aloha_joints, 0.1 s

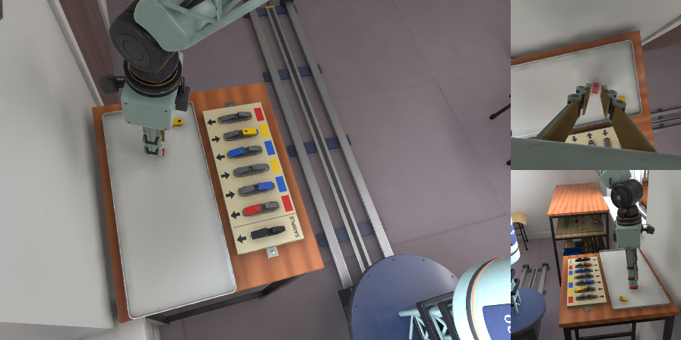R joints 40 56 86 4 33 -22, 746 -578 56, 9 -3 -100, -35 -94 0, 28. Torso joints 165. Base. Camera 729 -169 805, -22 -36 -91, -96 26 13
[0.691, 0.982, 1.499, 0.062, 0.570, -0.388, 0.16, 0.165, 0.000, 0.000, 0.000]

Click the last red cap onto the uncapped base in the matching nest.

[0.692, 0.984, 1.501, 0.065, 0.565, -0.391, 0.16, 0.165, 0.000, 0.000, 0.000]
